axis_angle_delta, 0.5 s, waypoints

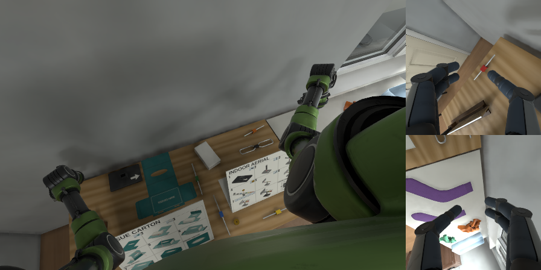R 460 -745 1089, 27 -32 -91, 94 -11 32, 42, tips 0 -30 145, 12 29 147, -12 29 147. L 516 495 958, 3 69 -73, 49 -64 -59, 51, tips 0 35 146, 12 -33 146, -12 -33 146. Base. Camera 97 -26 1829, 47 -18 -87, -36 -93 0

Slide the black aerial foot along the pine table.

right position: 0.0 0.0 0.0; gripper: 4.2; thumb: 0.0 0.0 0.0; index: 0.0 0.0 0.0; middle: 0.0 0.0 0.0
left position: 0.2 -6.2 -2.5; rotation: -0.47 -0.35 0.81 38.3; gripper: 5.2; thumb: 0.0 0.0 0.0; index: 0.0 0.0 0.0; middle: 0.0 0.0 0.0
